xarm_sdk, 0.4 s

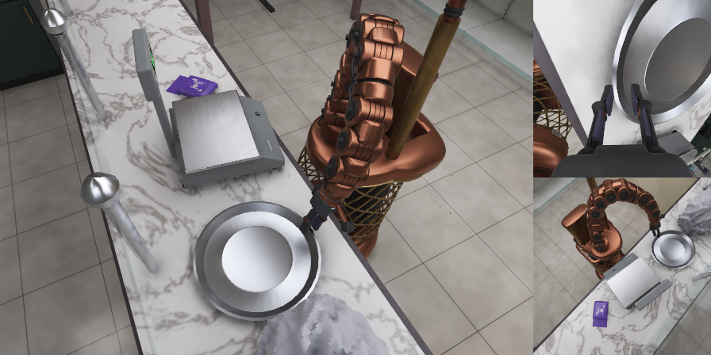R 403 350 997, 35 -1 -94, 94 -1 35, 28. Camera 732 736 1891, -26 -53 -80, -89 45 0
arm.set_servo_cartesian([403.2, 349.7, 997.2, 159.4, 0.2, 89.6])
arm.set_gripper_position(251)

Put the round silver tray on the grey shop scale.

arm.set_servo_cartesian([403.3, 349.8, 975.1, 159.8, -0.4, 89.8])
